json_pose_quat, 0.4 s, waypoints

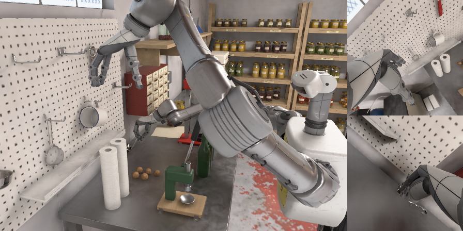R 815 -290 104, 24 4 -97, 95 18 24, 0, tips 18 45 133, 25 57 135, 7 56 135, -11 57 131. L 618 275 547, 0 0 -100, -100 0 0, 104, tips 9 10 133, 25 -112 135, 7 -113 135, -11 -113 131. Camera 280 914 710, 26 -90 -34, -96 -28 1
{"right": {"position": [0.815, -0.290, 0.104], "rotation": [0.080, 0.634, 0.763, 0.093], "gripper": 0.000, "thumb": [0.018, 0.045, 0.133], "index": [0.025, 0.057, 0.135], "middle": [0.007, 0.056, 0.135], "ring": [-0.011, 0.057, 0.131]}, "left": {"position": [0.618, 0.275, 0.547], "rotation": [0.001, 0.707, -0.707, -0.001], "gripper": 0.104, "thumb": [0.009, 0.010, 0.133], "index": [0.025, -0.112, 0.135], "middle": [0.007, -0.113, 0.135], "ring": [-0.011, -0.113, 0.131]}}

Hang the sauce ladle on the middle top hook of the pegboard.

{"right": {"position": [0.817, -0.299, 0.098], "rotation": [0.081, 0.633, 0.764, 0.095], "thumb": [0.016, 0.040, 0.134], "index": [0.025, 0.062, 0.136], "middle": [0.006, 0.062, 0.136], "ring": [-0.011, 0.064, 0.132]}, "left": {"position": [0.617, 0.276, 0.547]}}
